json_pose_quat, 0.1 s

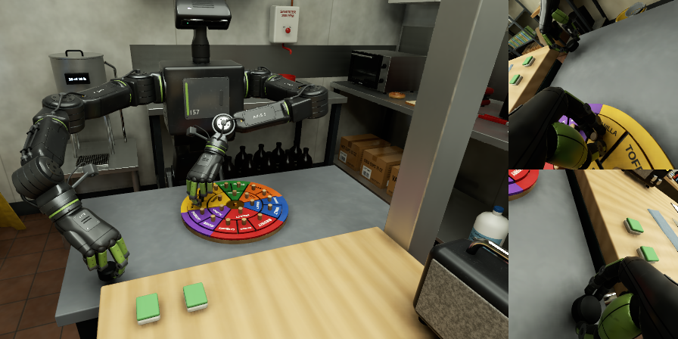R 638 -339 41, 0 1 -100, 64 77 1, 35, tips 15 20 124, 24 70 125, 6 70 125, -10 41 60, -21 40 54. L 422 -105 38, 5 -5 -100, -70 72 -7, 6, tips 16 -36 124, 24 -55 125, 6 -59 126, -10 -43 57, -22 -42 52. Base. Camera 1225 -246 522, -84 32 -43, 34 94 3
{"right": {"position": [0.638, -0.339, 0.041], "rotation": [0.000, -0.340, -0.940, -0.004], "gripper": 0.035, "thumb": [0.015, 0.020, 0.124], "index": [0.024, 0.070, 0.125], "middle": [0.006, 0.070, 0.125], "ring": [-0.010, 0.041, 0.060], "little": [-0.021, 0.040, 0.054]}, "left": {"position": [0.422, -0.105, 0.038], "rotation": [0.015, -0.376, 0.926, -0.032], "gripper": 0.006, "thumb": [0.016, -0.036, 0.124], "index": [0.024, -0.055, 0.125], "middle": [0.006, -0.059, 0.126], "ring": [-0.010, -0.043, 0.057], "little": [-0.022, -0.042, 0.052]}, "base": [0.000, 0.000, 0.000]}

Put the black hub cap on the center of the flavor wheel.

{"right": {"position": [0.627, -0.319, 0.061], "rotation": [0.001, -0.356, -0.934, -0.005], "gripper": 0.020, "thumb": [0.016, 0.026, 0.124], "index": [0.023, 0.067, 0.125], "middle": [0.006, 0.067, 0.125], "ring": [-0.010, 0.041, 0.059]}, "left": {"position": [0.422, -0.105, 0.042], "rotation": [0.014, -0.376, 0.926, -0.033], "gripper": 0.025, "thumb": [0.015, -0.023, 0.124], "index": [0.024, -0.071, 0.125], "middle": [0.006, -0.071, 0.126], "ring": [-0.010, -0.043, 0.059], "little": [-0.022, -0.042, 0.053]}}
